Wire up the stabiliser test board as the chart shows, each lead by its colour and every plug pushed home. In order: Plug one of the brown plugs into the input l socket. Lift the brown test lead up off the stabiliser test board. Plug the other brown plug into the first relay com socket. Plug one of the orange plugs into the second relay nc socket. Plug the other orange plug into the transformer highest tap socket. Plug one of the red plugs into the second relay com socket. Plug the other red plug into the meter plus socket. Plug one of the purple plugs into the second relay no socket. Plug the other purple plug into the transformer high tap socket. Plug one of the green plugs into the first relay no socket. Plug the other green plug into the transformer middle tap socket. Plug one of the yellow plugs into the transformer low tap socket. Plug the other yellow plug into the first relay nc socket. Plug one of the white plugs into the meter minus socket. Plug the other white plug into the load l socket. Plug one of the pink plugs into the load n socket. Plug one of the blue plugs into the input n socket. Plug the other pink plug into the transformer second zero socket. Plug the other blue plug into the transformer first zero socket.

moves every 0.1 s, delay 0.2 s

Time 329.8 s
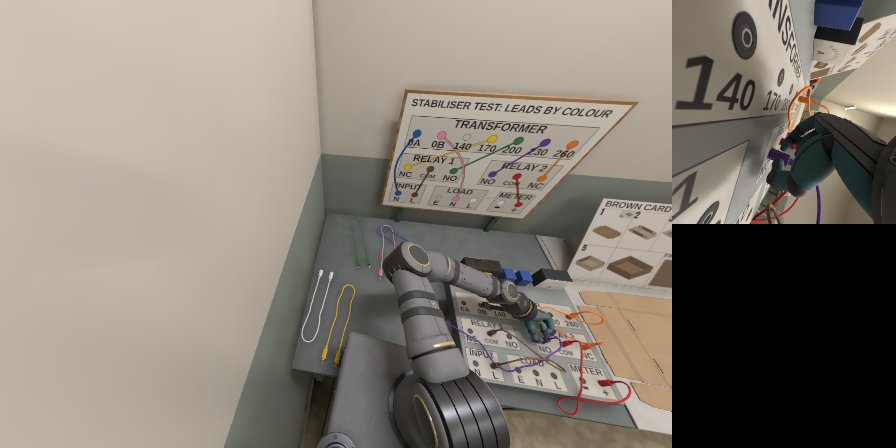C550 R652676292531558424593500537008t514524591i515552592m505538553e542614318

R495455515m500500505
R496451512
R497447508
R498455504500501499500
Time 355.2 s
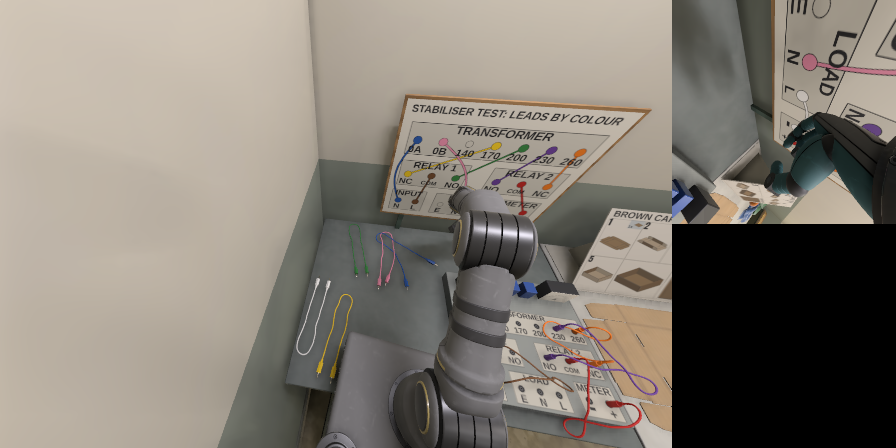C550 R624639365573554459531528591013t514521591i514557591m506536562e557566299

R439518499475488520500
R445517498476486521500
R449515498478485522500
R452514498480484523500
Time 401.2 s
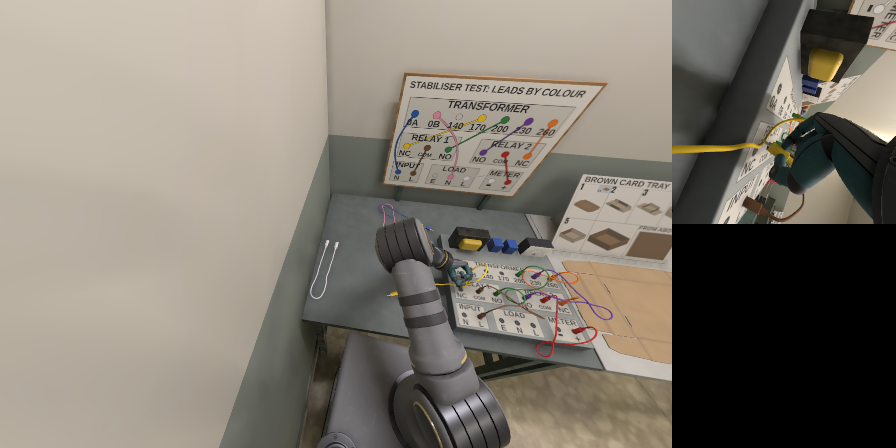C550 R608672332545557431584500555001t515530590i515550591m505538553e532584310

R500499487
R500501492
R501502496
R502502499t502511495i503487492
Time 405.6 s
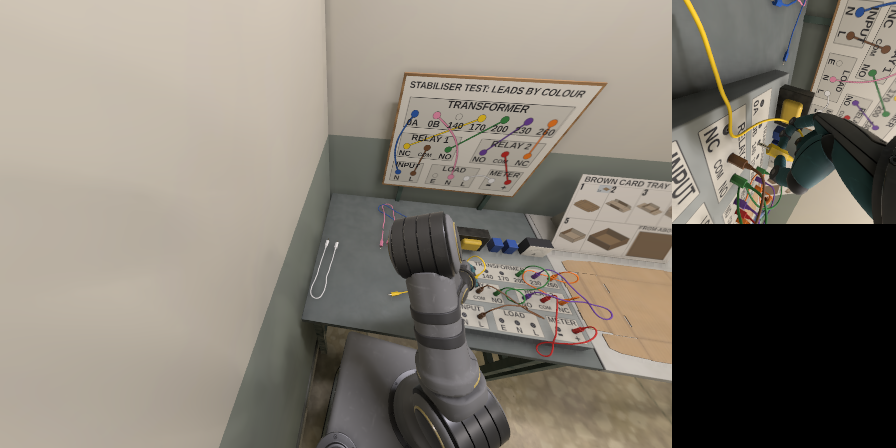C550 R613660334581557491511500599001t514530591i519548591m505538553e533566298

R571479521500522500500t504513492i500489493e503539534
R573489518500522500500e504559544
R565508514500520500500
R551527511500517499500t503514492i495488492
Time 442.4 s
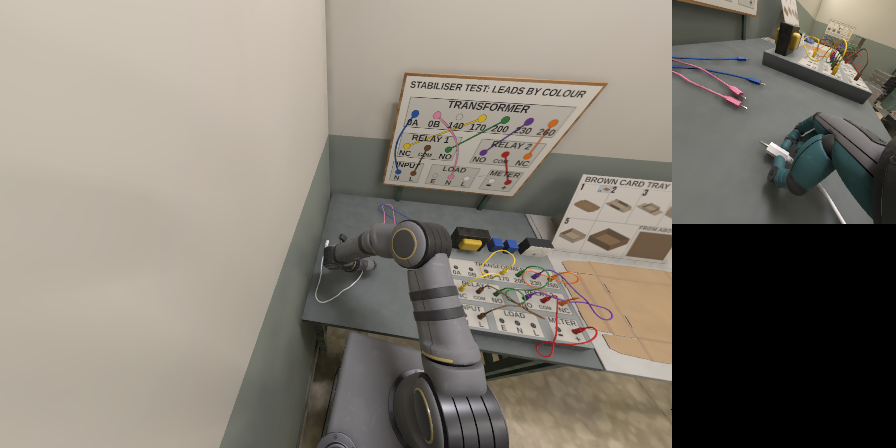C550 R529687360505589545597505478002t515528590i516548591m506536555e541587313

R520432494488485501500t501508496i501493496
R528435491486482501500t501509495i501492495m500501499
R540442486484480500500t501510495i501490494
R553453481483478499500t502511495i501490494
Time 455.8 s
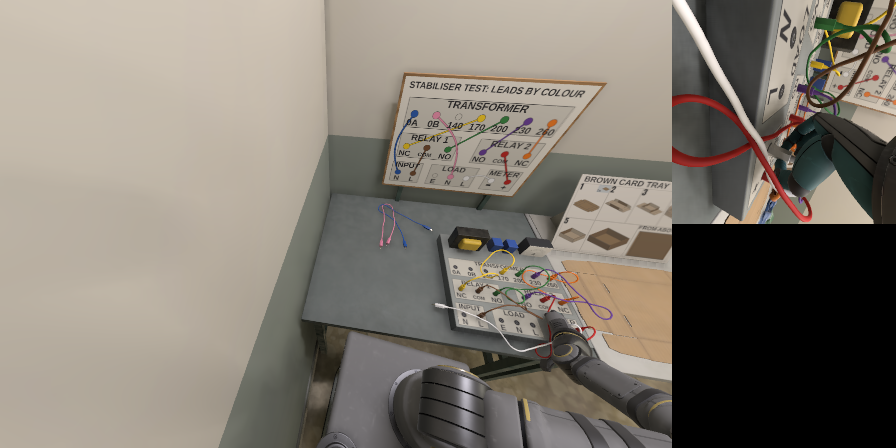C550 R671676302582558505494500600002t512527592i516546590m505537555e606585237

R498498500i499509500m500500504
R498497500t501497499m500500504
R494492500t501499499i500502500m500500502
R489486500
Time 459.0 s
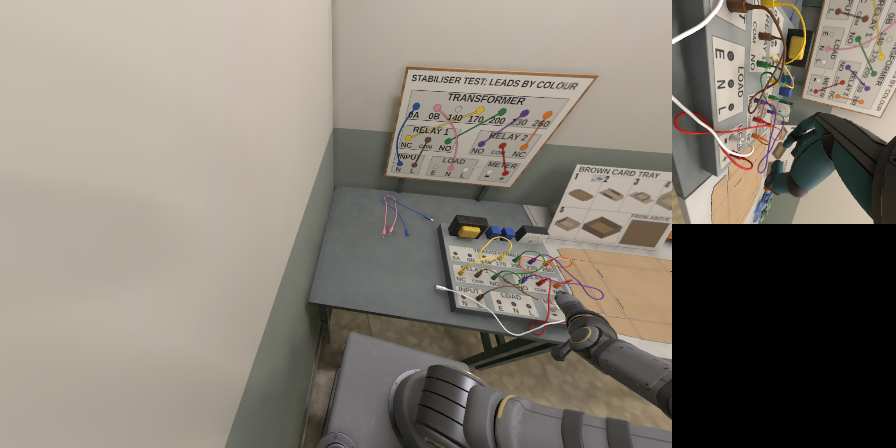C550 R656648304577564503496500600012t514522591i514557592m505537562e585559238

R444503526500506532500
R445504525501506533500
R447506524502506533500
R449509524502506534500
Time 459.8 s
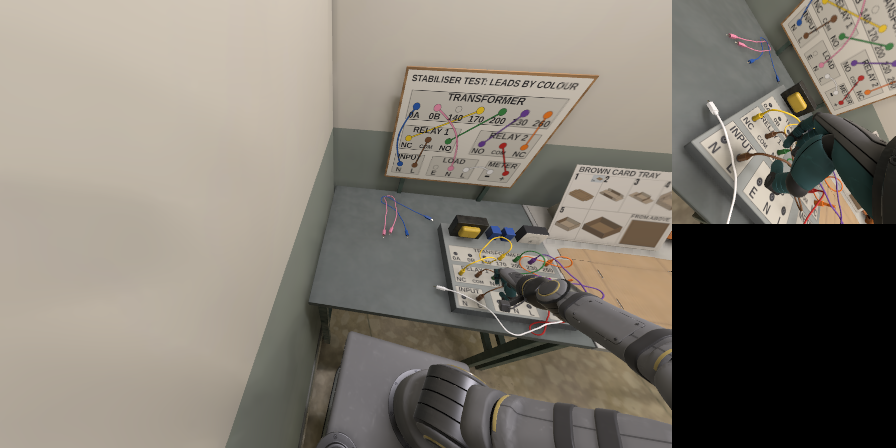C550 R615653320511599499511500599012t514522591i514557592m505537562e581556241

R465533516503503519500
R473529512502502512500
R480523509
R488514505
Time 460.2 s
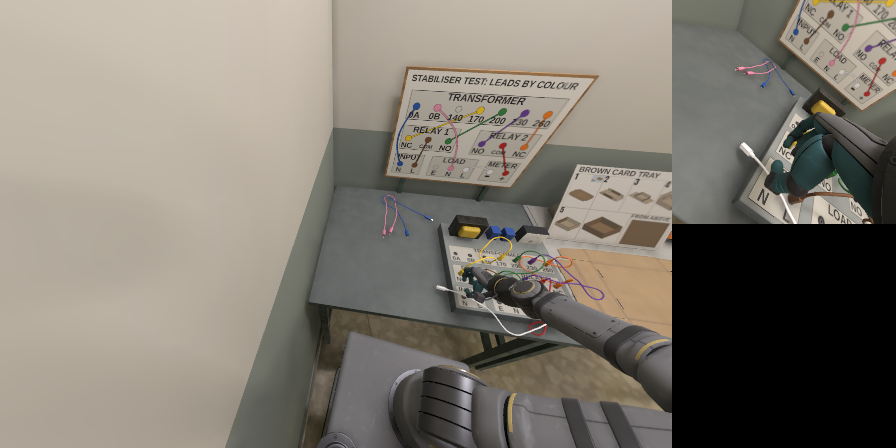C550 R599664327481598503516500599012t514522591i514557592m505537562e593564243

hold
hold
hold
hold
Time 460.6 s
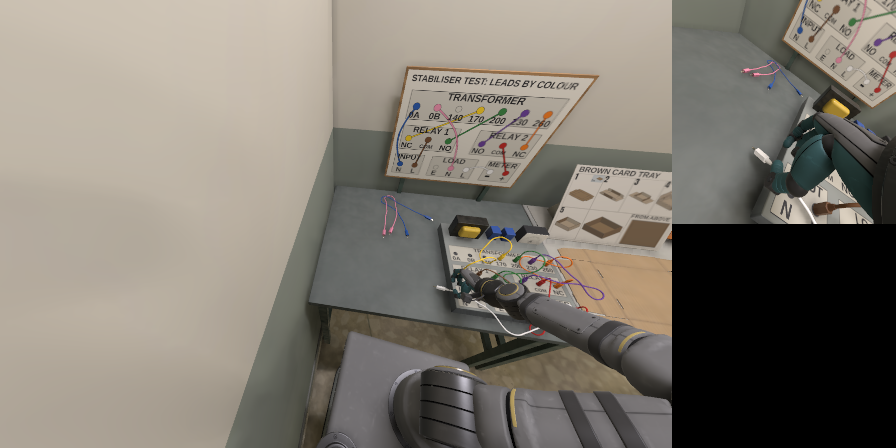C550 R595669329478598504517500599012t514522591i514557592m505537562e597568247

hold
hold
R501499501
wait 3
R498508504498504494500
R496515507497508488500
R494518509496511483500
R495516509496512482500e464481562
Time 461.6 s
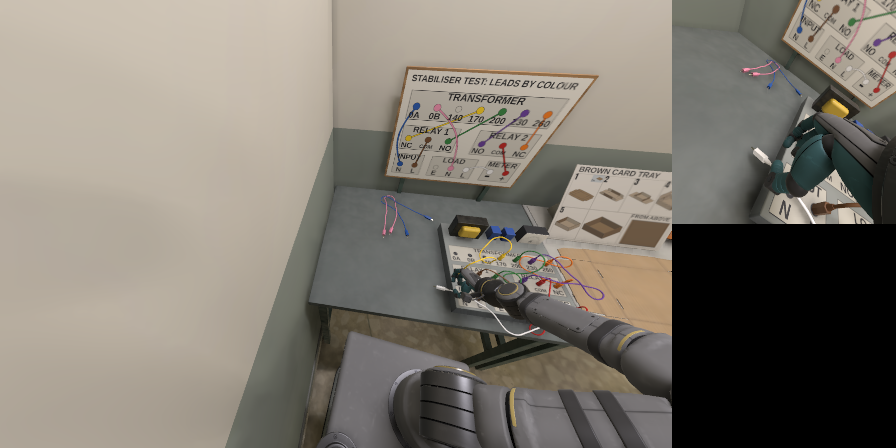C550 R595670329480598503518500598012t514522591i514557592m505537562e596567249

R497515508495513481500e463488560
R498516507494512482500
R499518506494510485500
R499520504495507489500
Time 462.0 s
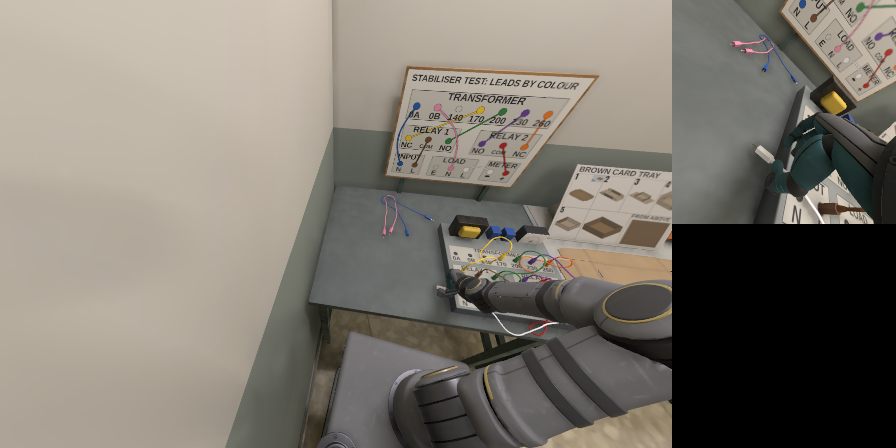C550 R593676332501600500532500595012t514522591i514557592m505537562e585560270

R500519502497504493500
R500515501
R500509500
hold
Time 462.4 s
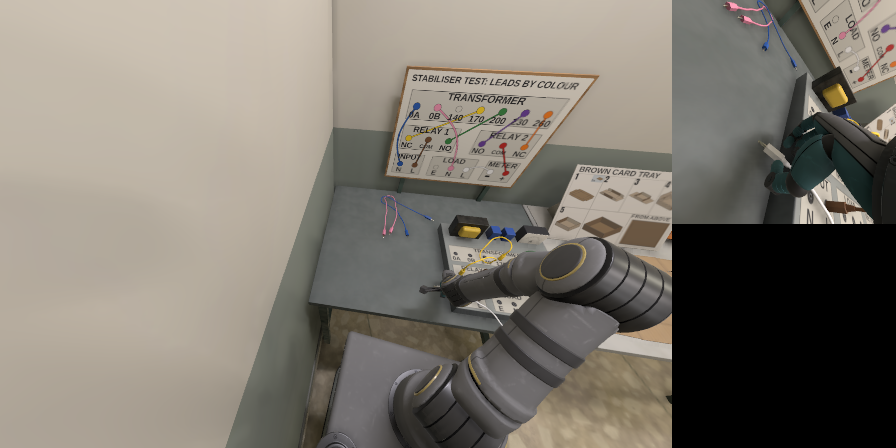C550 R593683334515599493541500591012t514522591i514557592m505537562e580563283

R500501500
hold
hold
Rt500503500i500497500
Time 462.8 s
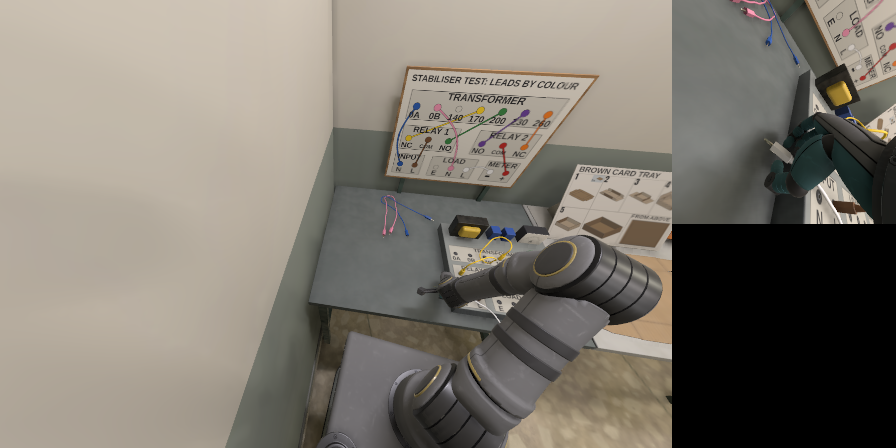C550 R593685334516598493542500591012t514522591i514557592m505537562e581565285

Rt500505500i500495500
hold
Ri501495500
Ri501495500
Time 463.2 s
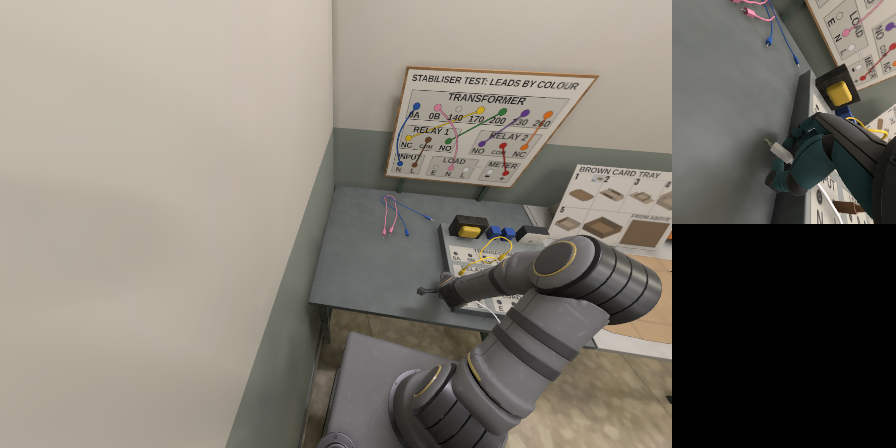C550 R593686334516598493542500591008t514525591i515554592m505537562e581565285

Rt500501500i501495500
Rt500502500i500495500
Rt500500499i500498499
Rt501505497i501494496m500500498
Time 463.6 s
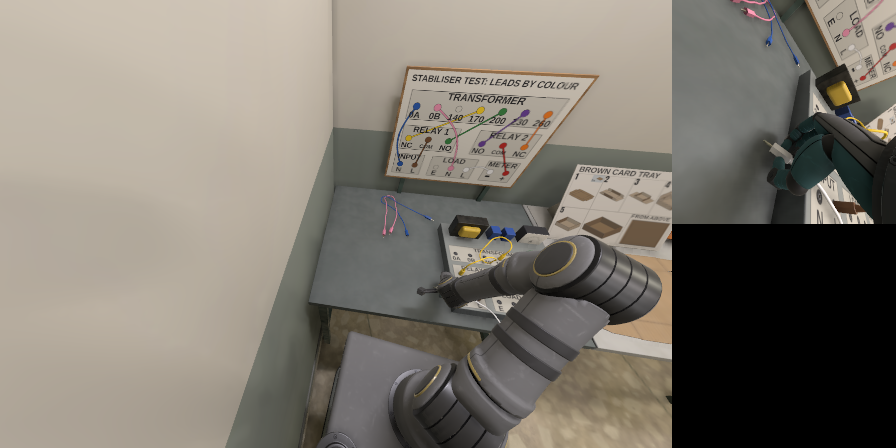C550 R593685334516598493542500591004t514526591i516549592m505537562e581565285

Rt501510494i502490493m500500497
Rt501511494
Rt501512495i502489494m500500497
hold
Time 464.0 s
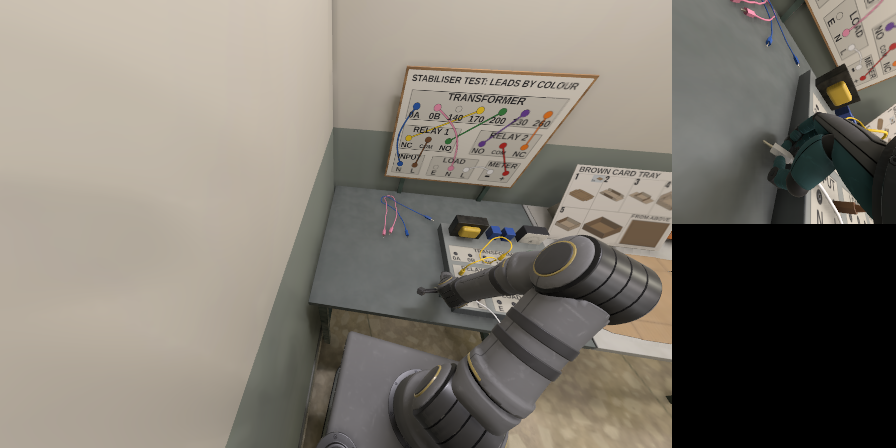C550 R593685334516598493542500591001t515528589i516547591m506537560e581565285

Rm500500497
hold
hold
R502485499t503511495m500500498
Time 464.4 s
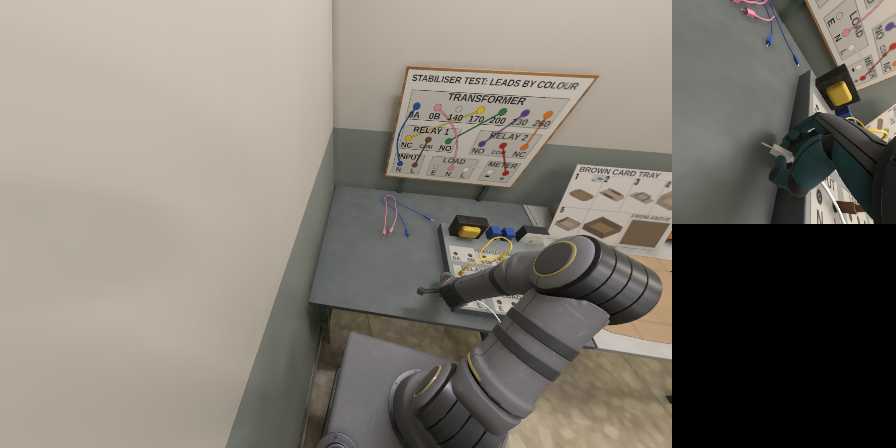C550 R593685334516598493542500591001t514528589i517547591m506537557e581565285

R505470496
R511456490499497497500
R517450484497493493500m500501498
R524444478495489489500
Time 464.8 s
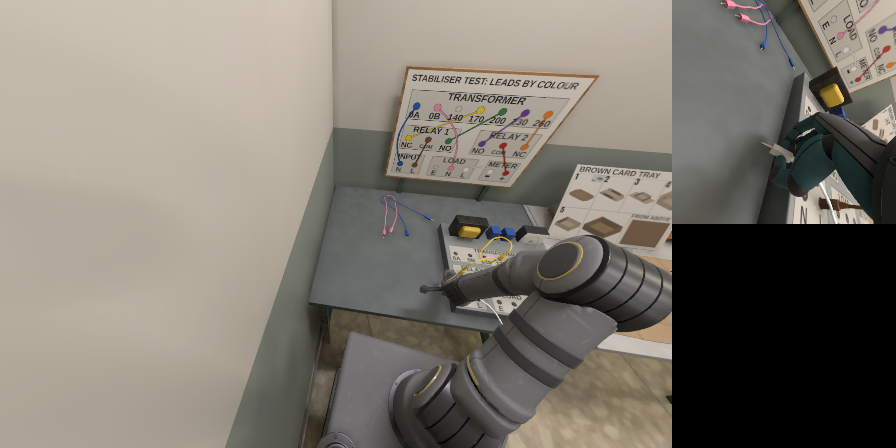C550 R594679333517598493542499591001t514528589i517547591m506537555e578561282

R530443473494487486500
R537448472495485484500
R545457473495484482500
R556472476495483481500
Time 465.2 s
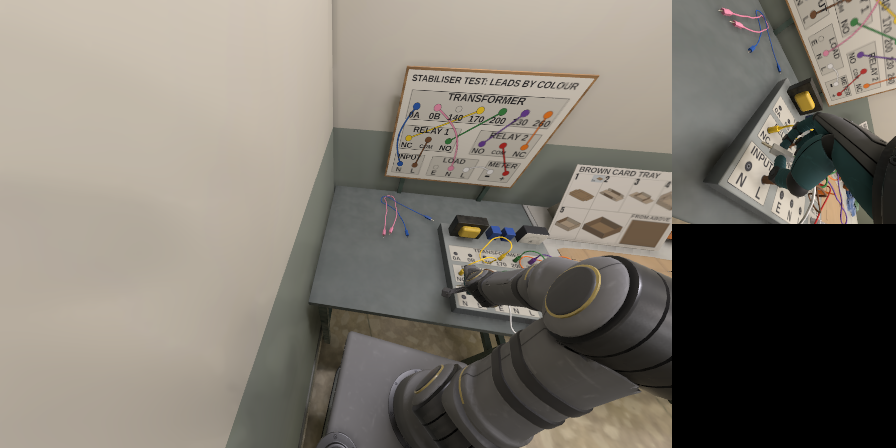C550 R604659325532594491528499596001t514528589i517547591m506538553e564549268

R565485480496483480500
R571493487498482479500e539509495
R573496493499481479500
R574498500500482479500
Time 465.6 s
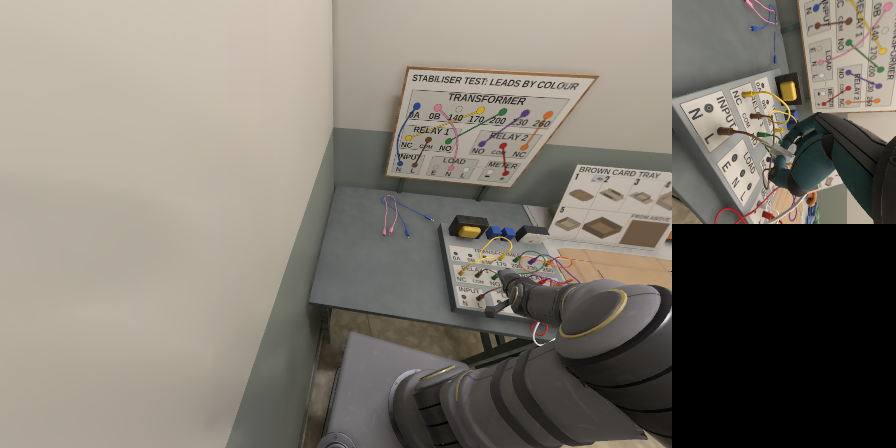C550 R625649317555584496507500600001t514528589i517547591m506538553e561547260

R573501506501483480500
R561516508502485483500
R544534507503487485500
R524546505502490489500
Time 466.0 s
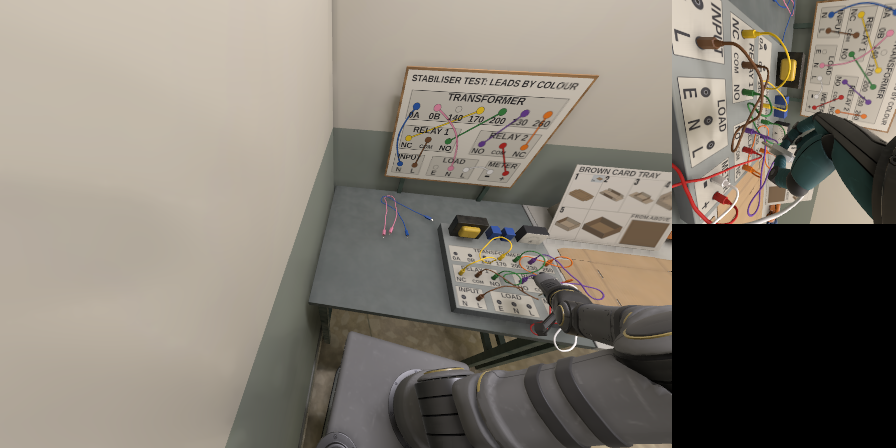C550 R652648317573568511485500599001t514528589i517547591m506538553e579554258

R510548503501494493500
R501542502501497496500e526530504
R499534501
R499521501
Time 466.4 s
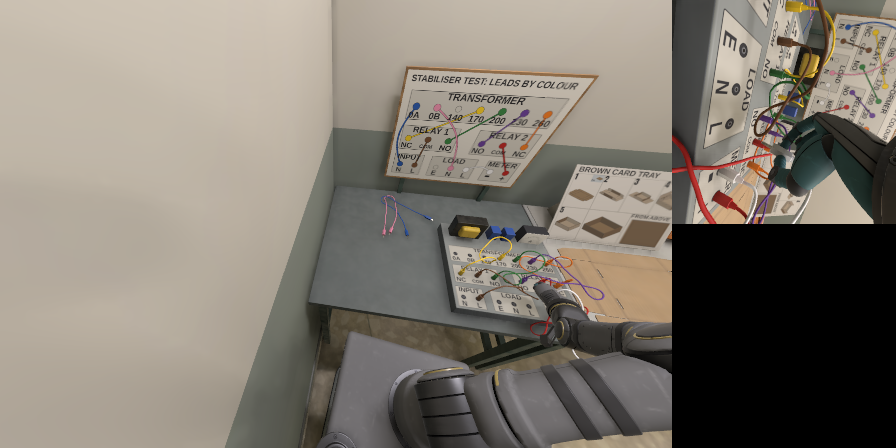C550 R661663319579558521474500597001t515528589i517547592m506538553e596567260

hold
Rt502512495i501488493
hold
hold
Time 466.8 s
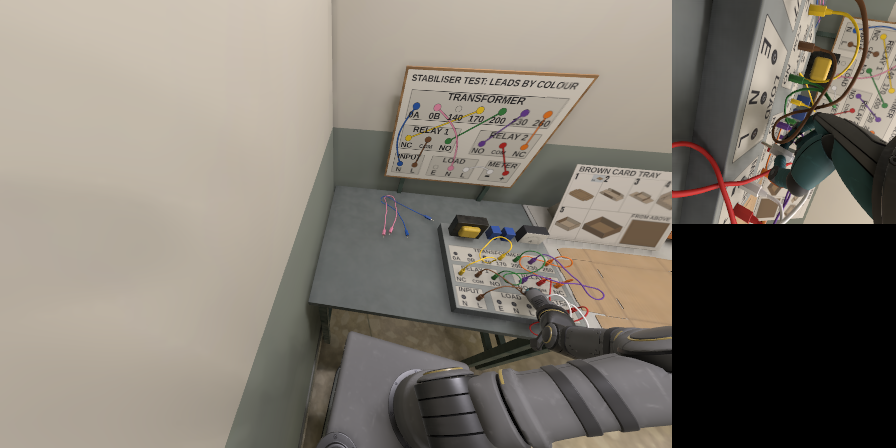C550 R661670319579557522474500596001t515528589i517547592m506538553e601574261

hold
hold
R500500500
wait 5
R498501501
R497502502
R497505501
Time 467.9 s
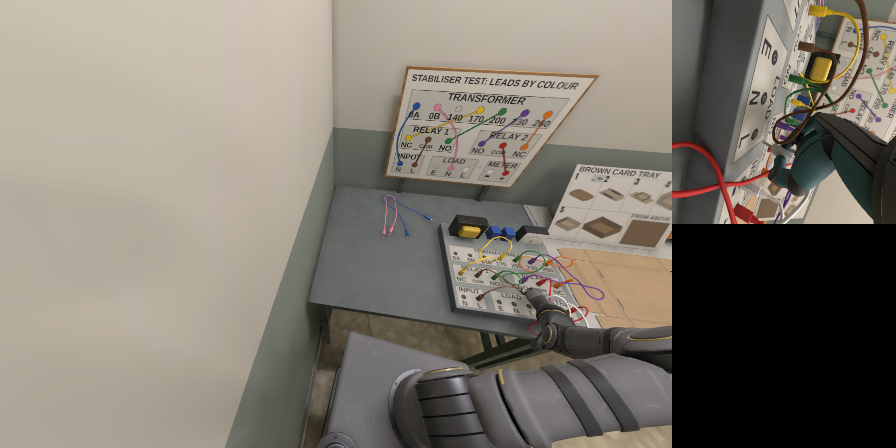C550 R661670319579557522474500596001t515529590i515547592m506538553e601574261

R498507501
R500506500
R501505501
R501503501
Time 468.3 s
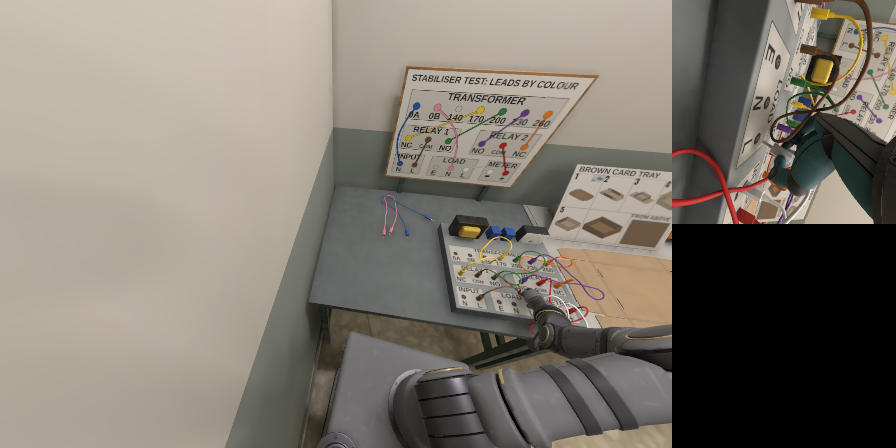C550 R660672319579557522474500596001t515529590i515547592m506538553e601574261

R500503501
R500503500
R499503499
R496503498
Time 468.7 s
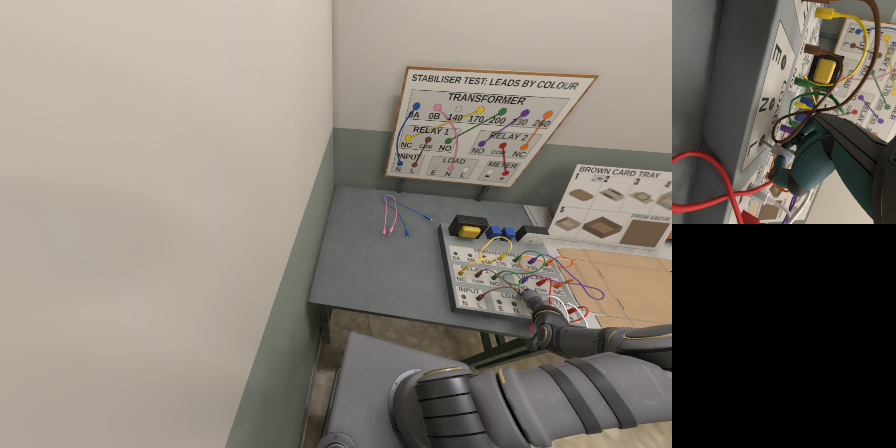C550 R660673320579557522474500596001t514529590i515547592m506538553e602576262

R494503497
R492502496
R492503495
R494503496499500501500
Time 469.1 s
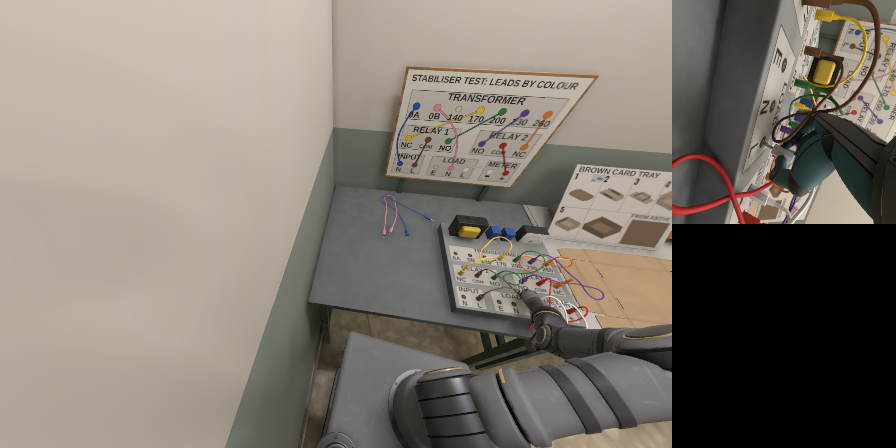C550 R660674319579557522474500596001t513529590i515547592m506538553e602576262

hold
hold
hold
hold
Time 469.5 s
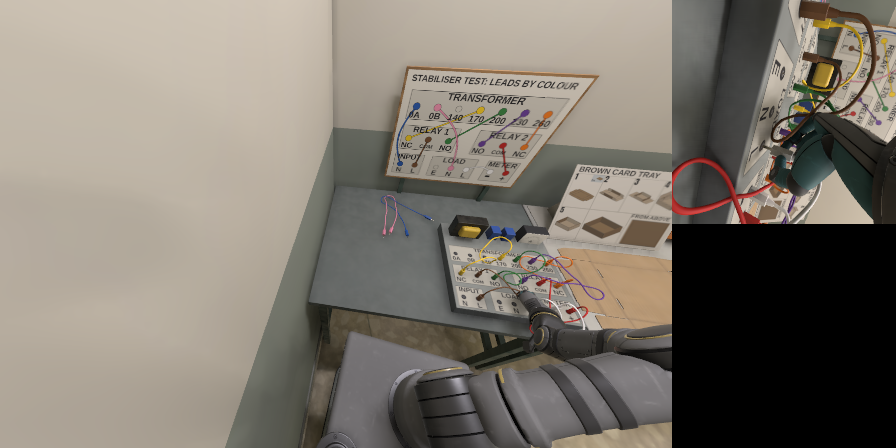C550 R658673318579557522474500596001t514529590i515547592m506538553e601575261

hold
hold
hold
R499502498
